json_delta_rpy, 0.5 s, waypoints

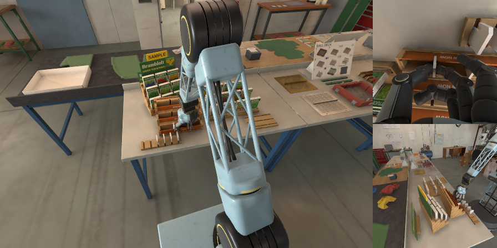R 726 -35 74, 31 -9 -95, 11 99 -6, 2, tips 0 -15 176, 30 60 178, 0 10 175, -30 -25 119. Base. Camera 17 181 859, 66 -19 -73, -28 -96 0

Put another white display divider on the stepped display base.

{"arm": {"position": {"x": -0.1, "y": 0.0, "z": -0.3}, "grip": 0.07, "thumb": {"thumb_x": 0.0, "thumb_y": -5.2, "thumb_z": 0.0}, "index": {"index_x": 0.0, "index_y": -0.1, "index_z": 0.1}, "middle": {"middle_x": 0.0, "middle_y": 4.0, "middle_z": -0.9}, "ring": {"ring_x": 0.0, "ring_y": 0.3, "ring_z": 0.6}}}
